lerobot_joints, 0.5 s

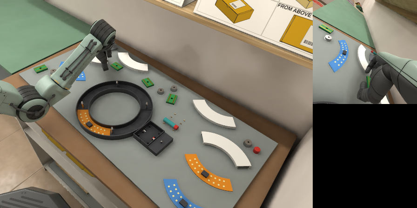R joints 36 34 90 33 -101 -58, 644 -266 829, 7 -8 -99, 83 55 1, 17, tips 22 31 129, 23 82 130, 8 52 89, -13 48 80. Torso joints 500. Base. Camera -176 -660 1510, 68 12 -72, 22 -97 5
{"j1.pos": 35.9, "j2.pos": 34.1, "j3.pos": 89.9, "j4.pos": 33.4, "j5.pos": -101.3, "j6.pos": -57.9, "grip.pos": 15, "thumb_x.pos": 22.1, "thumb_y.pos": 30.6, "thumb_z.pos": 128.9, "index_x.pos": 22.9, "index_y.pos": 82.1, "index_z.pos": 130.5, "middle_x.pos": 8.0, "middle_y.pos": 52.1, "middle_z.pos": 89.2, "ring_x.pos": -13.0, "ring_y.pos": 48.2, "ring_z.pos": 79.6, "t1.pos": 499.5, "forward.pos": 0.0, "left.pos": 0.0, "turn_left.pos": 0.0}

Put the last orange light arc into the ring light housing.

{"j1.pos": 46.2, "j2.pos": 32.8, "j3.pos": 92.5, "j4.pos": 24.6, "j5.pos": -95.3, "j6.pos": -42.3, "grip.pos": 15, "thumb_x.pos": 22.2, "thumb_y.pos": 30.4, "thumb_z.pos": 129.0, "index_x.pos": 22.9, "index_y.pos": 82.1, "index_z.pos": 130.4, "middle_x.pos": 8.0, "middle_y.pos": 52.0, "middle_z.pos": 89.1, "ring_x.pos": -13.4, "ring_y.pos": 48.3, "ring_z.pos": 78.9, "t1.pos": 499.6, "forward.pos": 0.0, "left.pos": 0.0, "turn_left.pos": 0.0}
